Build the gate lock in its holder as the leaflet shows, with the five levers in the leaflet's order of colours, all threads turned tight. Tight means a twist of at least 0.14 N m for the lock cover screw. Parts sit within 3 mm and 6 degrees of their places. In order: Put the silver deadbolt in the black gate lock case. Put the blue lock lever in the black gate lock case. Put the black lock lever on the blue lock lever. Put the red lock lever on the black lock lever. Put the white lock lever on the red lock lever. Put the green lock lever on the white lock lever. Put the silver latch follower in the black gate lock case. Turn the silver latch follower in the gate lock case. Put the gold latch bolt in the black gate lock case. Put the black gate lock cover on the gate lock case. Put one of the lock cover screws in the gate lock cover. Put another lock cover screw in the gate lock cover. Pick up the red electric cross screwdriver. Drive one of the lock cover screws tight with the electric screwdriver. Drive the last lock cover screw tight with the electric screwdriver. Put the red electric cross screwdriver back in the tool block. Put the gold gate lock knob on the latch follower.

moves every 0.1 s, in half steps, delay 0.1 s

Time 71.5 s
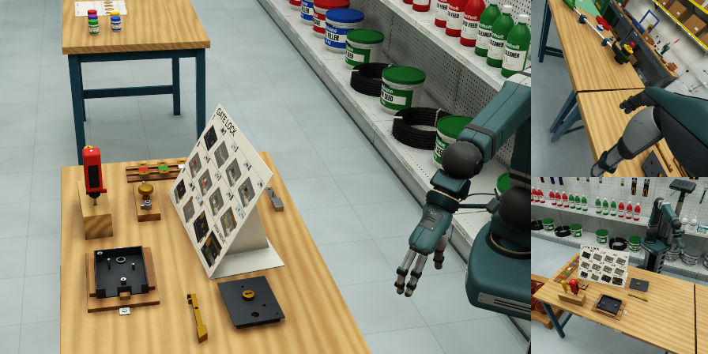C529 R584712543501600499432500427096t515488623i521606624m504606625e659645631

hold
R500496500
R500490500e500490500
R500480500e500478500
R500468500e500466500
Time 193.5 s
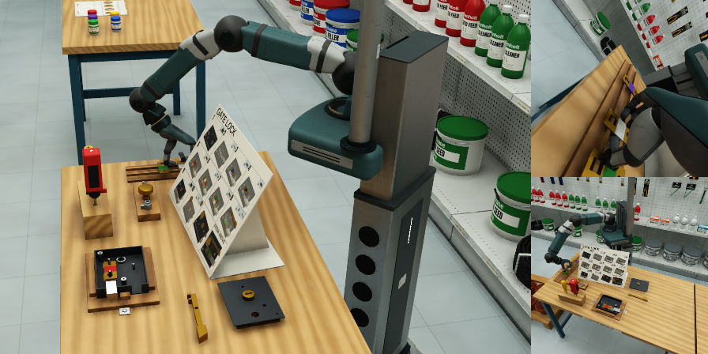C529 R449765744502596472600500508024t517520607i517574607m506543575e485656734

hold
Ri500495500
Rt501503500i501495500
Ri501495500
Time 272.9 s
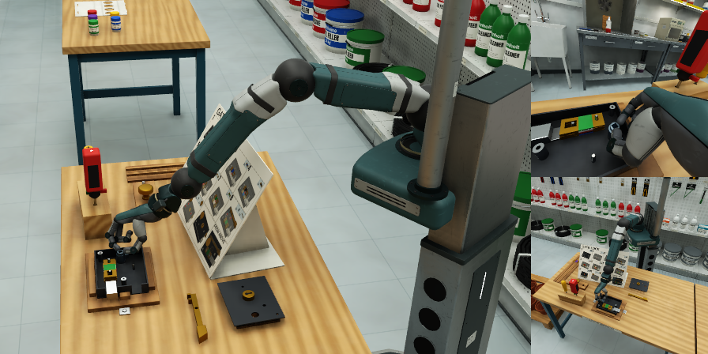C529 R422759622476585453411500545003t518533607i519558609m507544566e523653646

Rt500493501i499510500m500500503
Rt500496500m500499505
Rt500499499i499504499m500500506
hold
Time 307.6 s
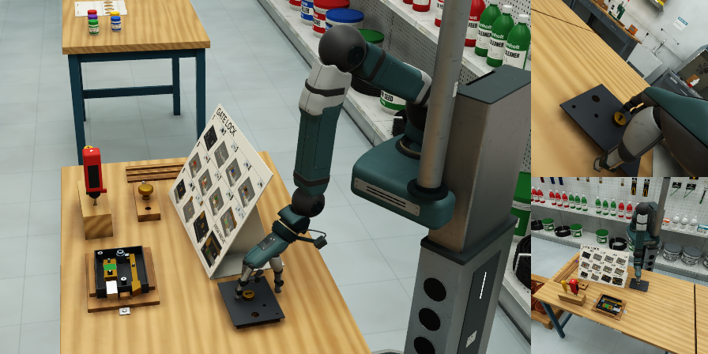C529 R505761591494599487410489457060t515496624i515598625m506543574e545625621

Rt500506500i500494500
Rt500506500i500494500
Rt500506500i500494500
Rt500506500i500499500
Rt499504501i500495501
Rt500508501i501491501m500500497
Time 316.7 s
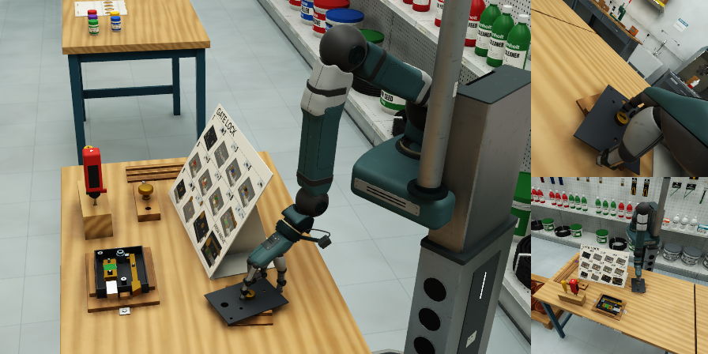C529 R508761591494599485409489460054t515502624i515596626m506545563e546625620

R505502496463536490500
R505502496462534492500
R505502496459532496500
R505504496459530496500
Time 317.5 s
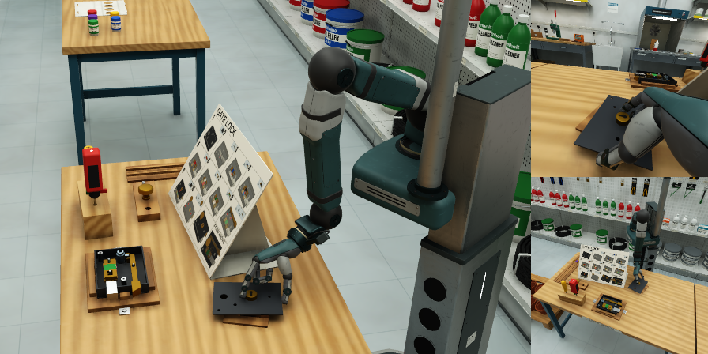C529 R509761587487579440401489507054t515502624i516596626m506545563e540636617

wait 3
R498502501499502498500
R499502503
hold
R499502503500500500500
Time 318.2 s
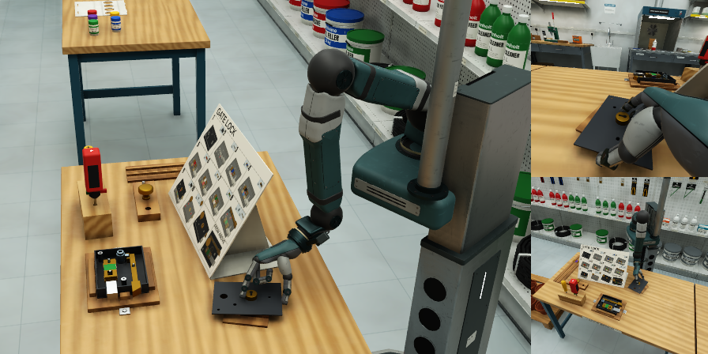C529 R509761587486578439401489508054t515502624i516596626m506545563e540637617

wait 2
Rt500505501i499496501
Rt499500500i499500500
Rt500498500i500502500
R498500501t500496500i500504499
Rt500491500i500505499m500499503
Rt500492500i500505499m500499507
Ri500504499m500498507
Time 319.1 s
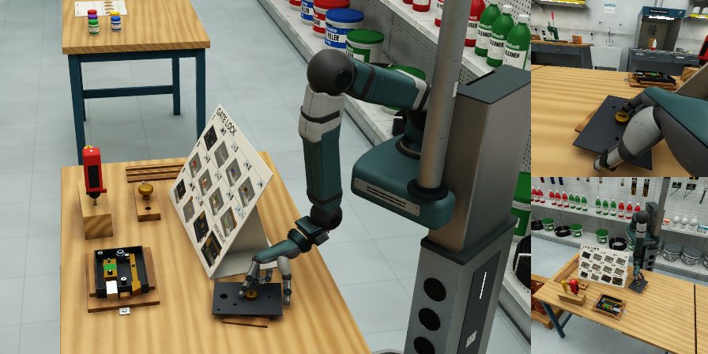C529 R509761588486578439401489508063t515494625i516600626m506544564e540637617

Ri499500500m500499507
Rt500501500m500500505
Rm500501504
hold
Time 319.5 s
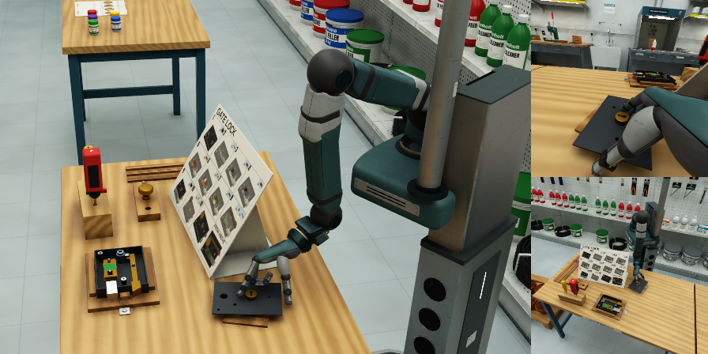C529 R509761588486578439401489508066t515492624i515602625m506543572e540637617

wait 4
R502500499
hold
hold
hold
R500486500t500503500i500499500
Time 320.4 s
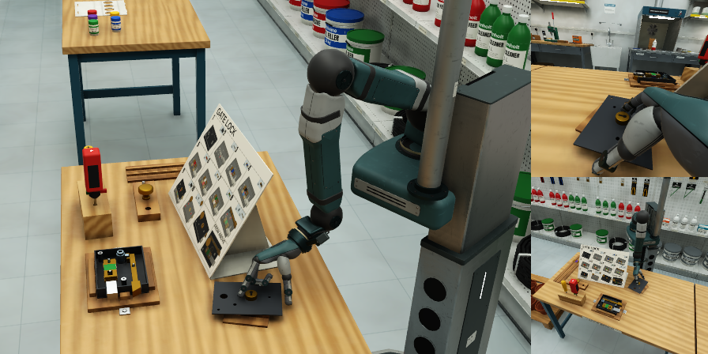C529 R509761587487578439401489508065t515492624i515601625m506544574e540637617

R500472500505496502500t500507501i500495501m500500499
R496466495523482512500t500502500i500499500m500500501
R493470490540466522500t500506501i500495501m500500499
R492480486552456530500t499499500i500499500m500500501
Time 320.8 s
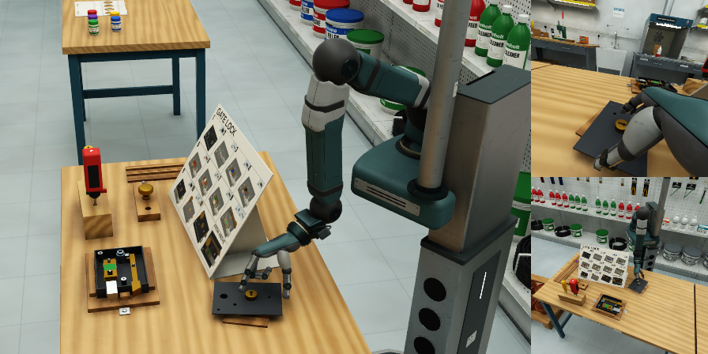C529 R508756587487584447402483497060t515497625i515598626m506544574e542632618

R492490486557448532500t500503501i500497501m500500499
R491494484561446535500t500506501i500494501m500500497
R491496484561444535500t500509501i500492501
R494498485561442535500m500500497
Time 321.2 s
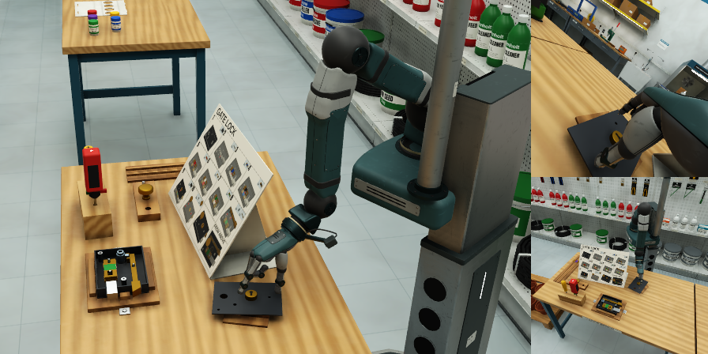C529 R506754585478595479417471452053t515501626i515593627m506544572e547625618

R495498487559442536500m500500497
R496500486557442537500t500491498i500508498m500500504
R497502488557440537500
R496504491557440537500
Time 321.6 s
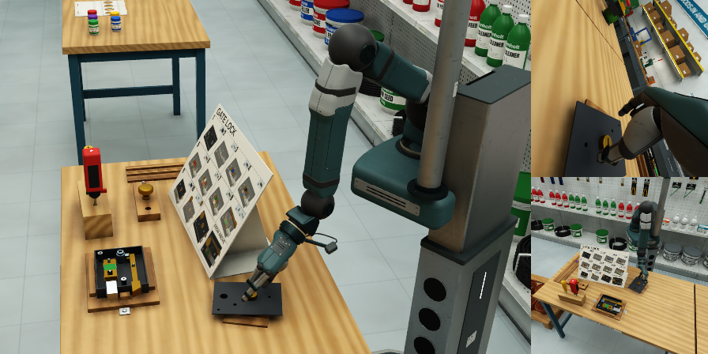C529 R504754583452588509459487410054t515500625i515595626m506543573e550623616

R496508491554444534500m500500501
R498520494540458527500t500499500i500501500
R498532496525472518500
R499532498512486508500
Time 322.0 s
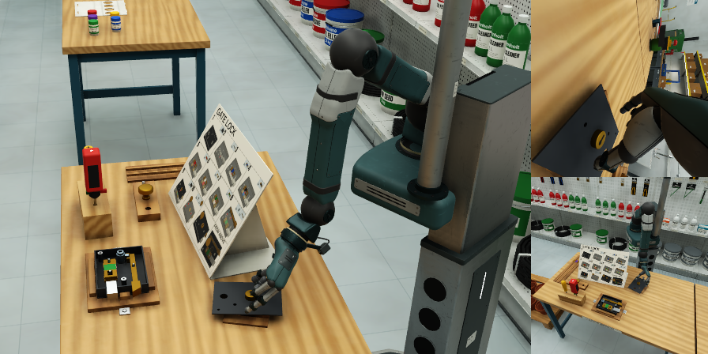C529 R502757583434573515488509401059t515496624i515597625m506544574e550625614

R500524500503496503500
R503512501
hold
hold
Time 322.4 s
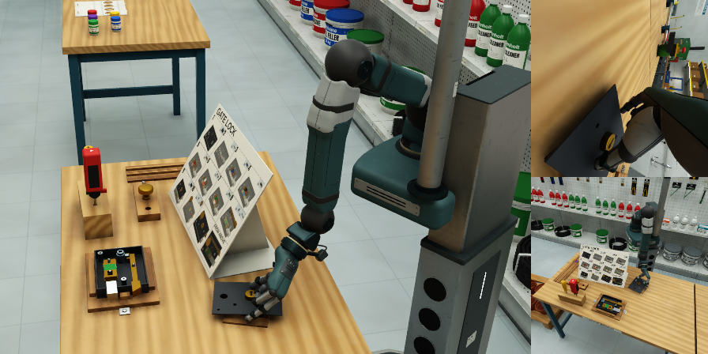C529 R502761582431571514492512401059t515496624i515598625m506544574e548630612

R500500500
Rt500506500i500494500
hold
Ri500495500
Rt500505500i500495500
Rt500505500i500495500
Rt500505500i500499500
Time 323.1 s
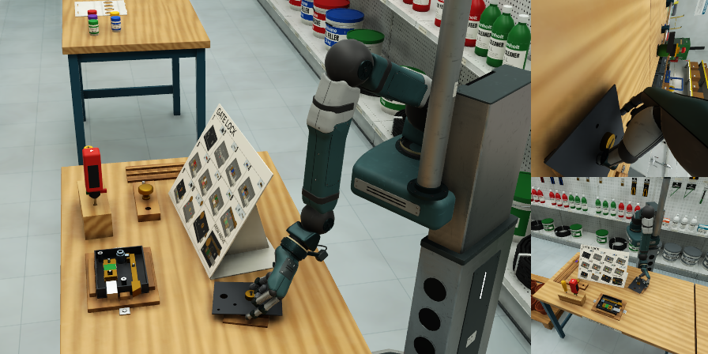C529 R502761582431571514492512401049t515503624i515591625m506544574e548630612

Rt500502500i500498500
Rt500506501i500494501m500500498
Rt500509500i501489500m500500497
Rm500500497
Rt500509500i501490500m500500497
Rm500500497
Rt500510500m500500497
Rm500500497
hold
R500500500499502498500m500500497
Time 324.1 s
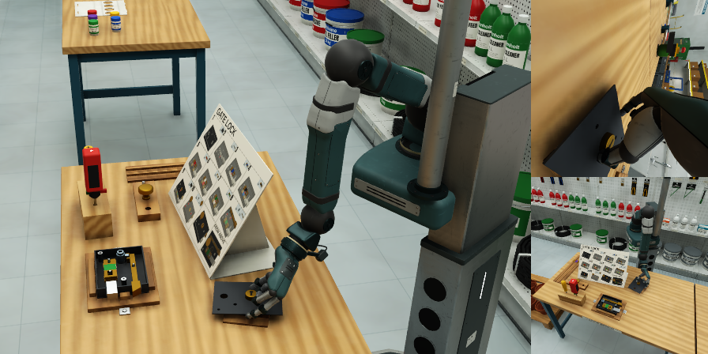C529 R502761582431571514492512401047t515505624i515589625m506544568e548630612

R497498493500506489500
R494498485497514477500m500500497
R488496483495524467500
R485496485492534462500
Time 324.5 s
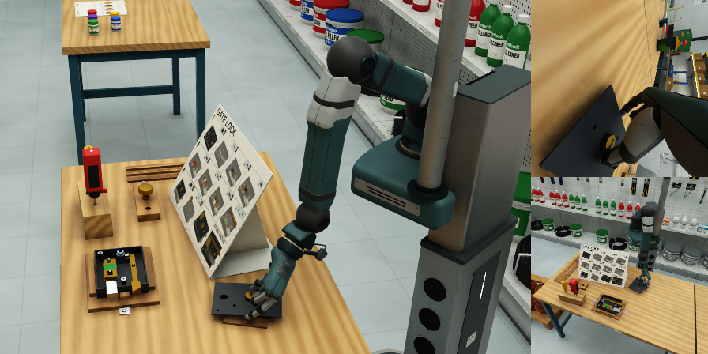C529 R502761581441579518486512402047t514504624i515589625m506544565e549628612

R483496490490540461500m500501498
R481496495488544462500
R481496502488548466500
R480498504485550470500
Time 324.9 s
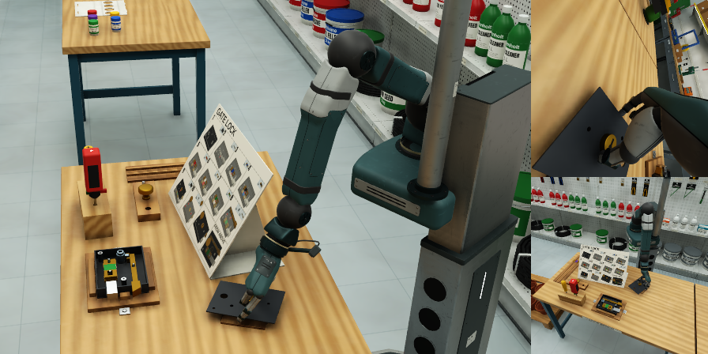C529 R499761579472593524460512409047t514504624i516589625m506545563e549626614

R481498506484550472500t503510500
R482498508483552475500
R481500512481552480500
R482500514480554483500
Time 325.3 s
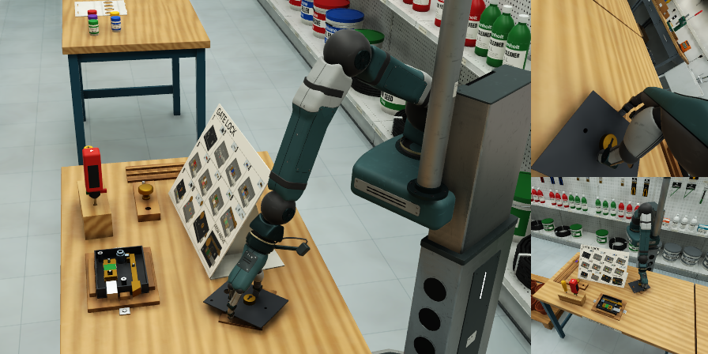C529 R497760579499598517432512428047t516504624i516589625m506545562e547626616

R485500515478554483500
R487500516478552485500
R489500515480546489500
R490500513483536492500
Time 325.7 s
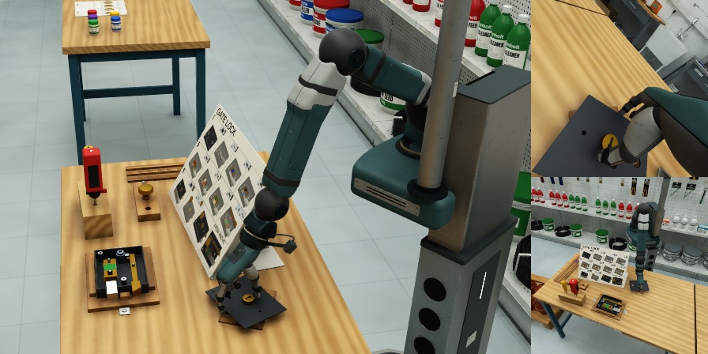C529 R495760581514599499411512457047t516505624i516589625m506545562e545627619

R495500509491520495500
hold
R499500503500502500500
hold
hold
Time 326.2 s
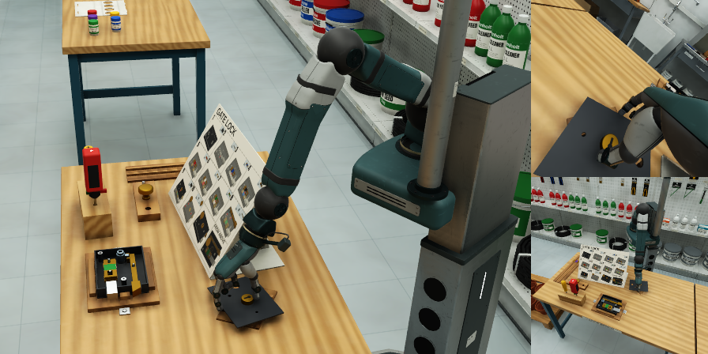C529 R494760582515598491406512468047t516505624i516589625m506545562e544627620

Rt501507500i499493500
Rt500502500i499498500
Rt500499500i500501500
Rt500497500i500503500
Rt500495500i500505500
Rt500495500i499505500m500499505
Rt500497500i499504500m500499506
Ri499501500m500500506
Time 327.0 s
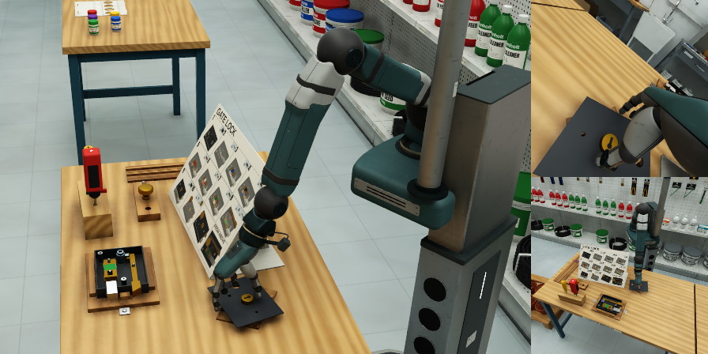C529 R494761582516598491406512468055t516499624i516595625m506544565e544627620

Rm500500506
Rm500500506
Ri500499500
hold
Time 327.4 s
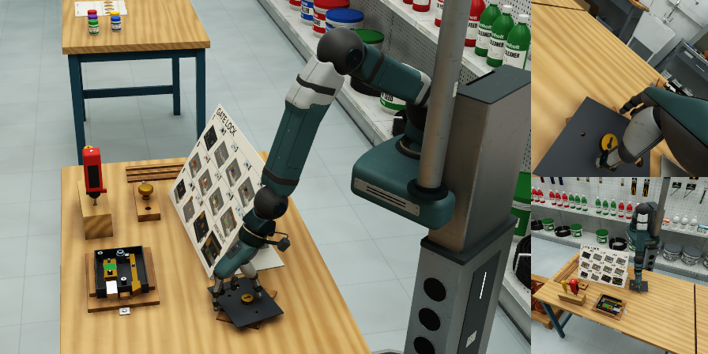C529 R494761582516598491406512468056t516499624i515595625m506544572e544627620

Rm500500501
R501498502
R501486502
R504472500502496504500
R519462505504480514500
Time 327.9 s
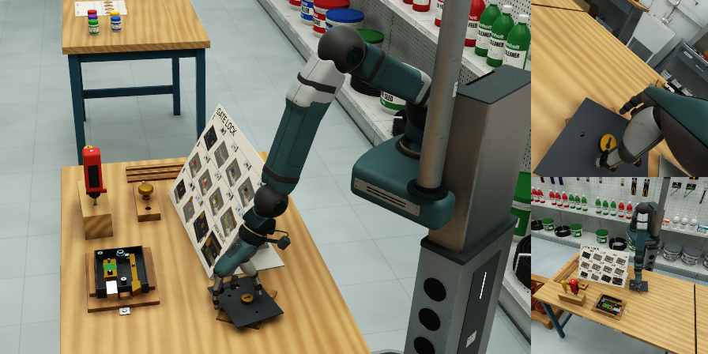C529 R494758583515598491406512467056t516499624i515595625m506544574e545626621

R532460508508466525500
R533470510509466527500
R525484507507474521500
R514496503
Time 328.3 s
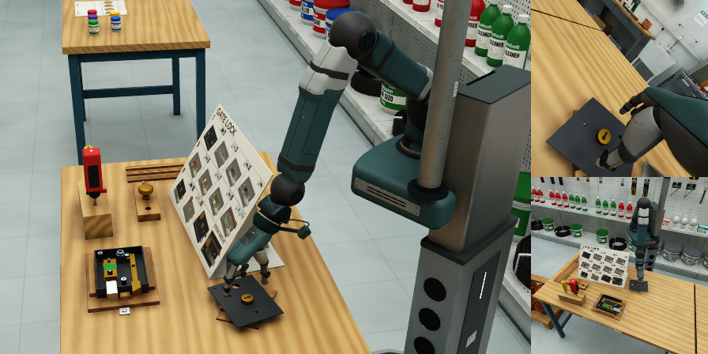C529 R499752585500600498414499449056t516499624i515595625m506544574e550619622

R504500500502496504500
hold
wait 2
Rt500499500i501502500m500500504
Rt500496500i504506500m499505523
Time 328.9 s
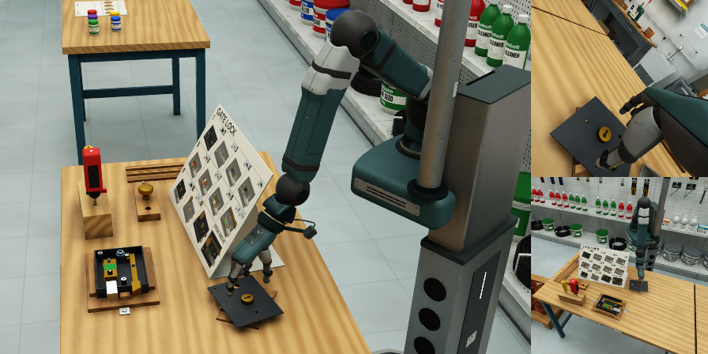C529 R500751585497600499416497445056t516499624i515595625m506544574e551618622

Rt500492499i506509499m498528544
Rt500491499i507509499m498552545
Rt500493499m500552529
Rm503540509
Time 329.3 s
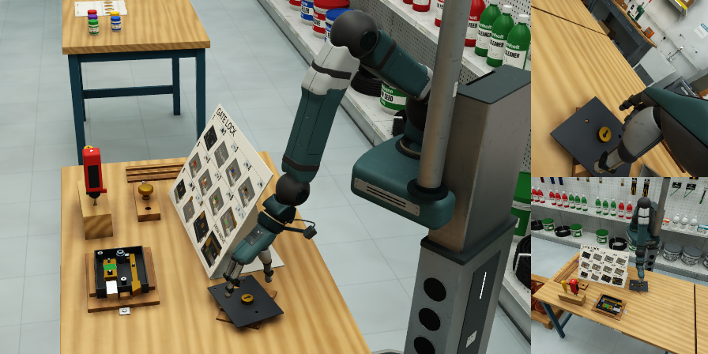C529 R500751585497600499416497445078t515492624i521603625m504566616e551618622

Ri501500500m502520501
Rm501509499
hold
Rt500516501i500489501m500489499
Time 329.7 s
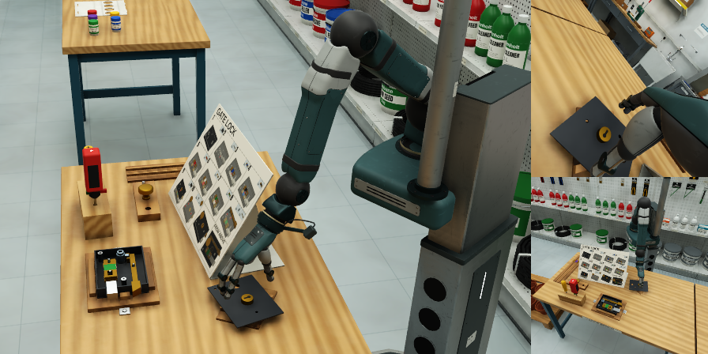C529 R500751585498600499416497445096t515488623i524606624m506606626e551618622

R500502500i500485501m500488500
R500506500t500514500i500486500m500488500
R500508500t500511500i500489500m500487500
R500508500t500514500i500488500m500488500
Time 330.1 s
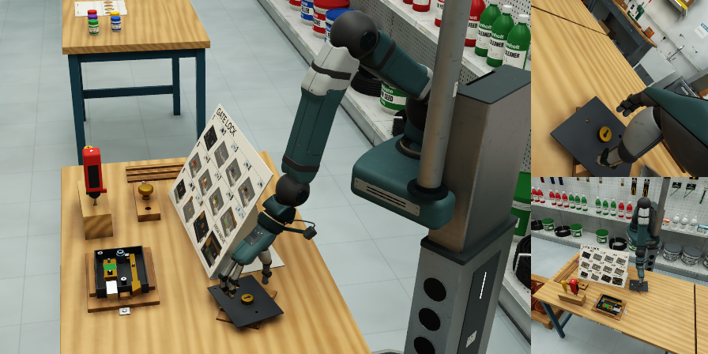C529 R500752585498600499416497445075t516503624i524592625m506595625e551618622

R500508500t500514500i500487500m500488500
R500510500i500489500m500488500
R500512500t500501500i500499500m500498500
R500514500t500505500i500498500m500497500
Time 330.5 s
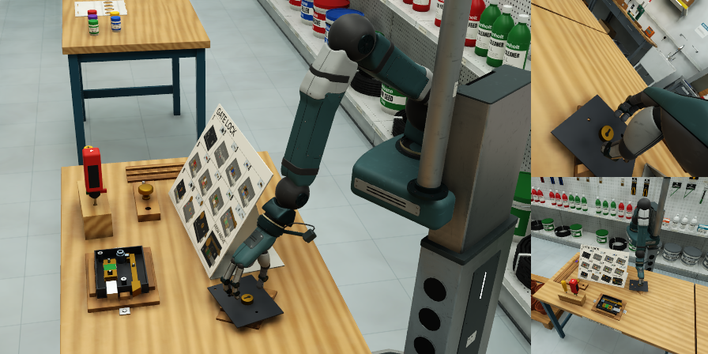C529 R500754585498600499416497445047t515517624i524578625m506580625e549620621

R500514500t500498500
R502516499t500503500i500496500m500496500
R502518499t499500500i500498500m500496500
R500516500t500503500m500499500
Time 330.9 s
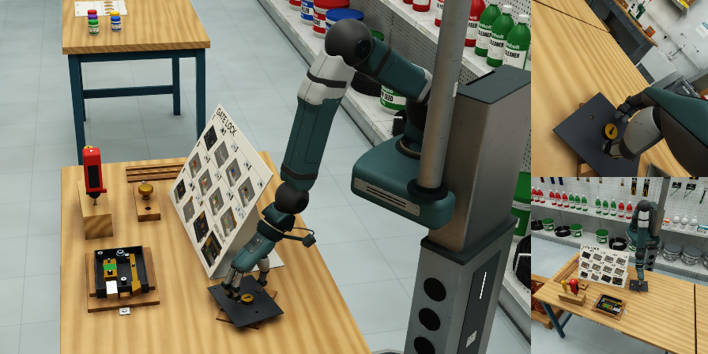C529 R500757585498600499416497445044t515518624i524576625m506577625e548622620

R501512502t500499500
R501506502t500504500i500498500m500498500
Rt500499500i501500500m500499500
R500504500t500499500
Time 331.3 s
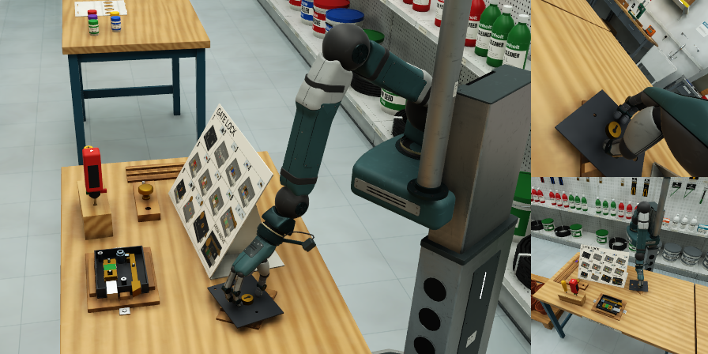C529 R500759585498600499416497445040t515520624i523574625m506576625e547624620

Ri500501500
hold
Rt500504500i500495500m500495500
Ri500495500
Ri500495500
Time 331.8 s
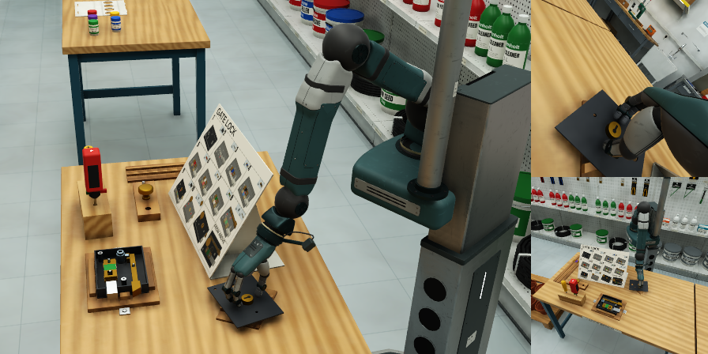C529 R500759585498600499416498445039t515520624i524574625m506574625e547624620

Rt500504500i500495500m501495500
Rt500504500i500495500m501495500
Rt500499500i500495500m500495500
Rt500499500i500495500m500499500
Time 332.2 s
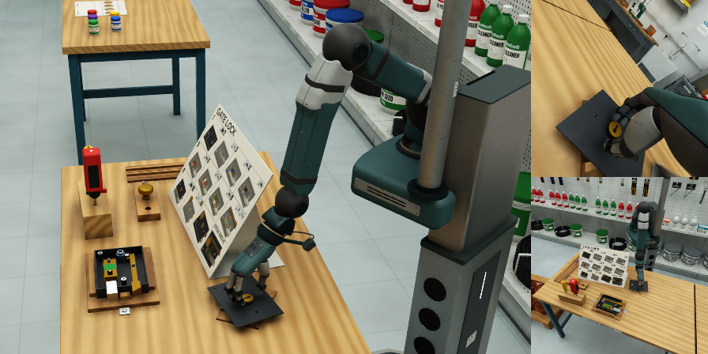C529 R500759585498600499416498445031t515521624i524567625m507567625e547624620

Rt500506499i499497499m500498499
Rt501517497i499493498m500493497
Rt502527493i498489496m499489495
Rt502525492i498488496m499489495
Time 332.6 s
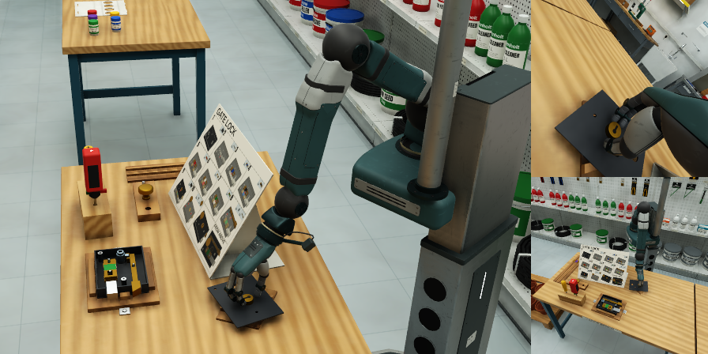C529 R499759584498600499416497445025t515525624i524564625m507565625e547624620

Rt502522493i498487496m499488496
Ri498486496
Rm500488496
Rt503522492
R501498502
R501490502
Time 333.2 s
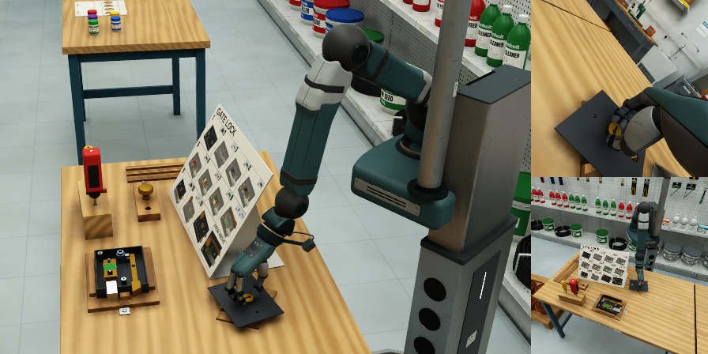C529 R499760584497600499416497445019t515529623i524562625m506563625e547624620

R500474500
R498452494
R491432484500498500500
R480416469
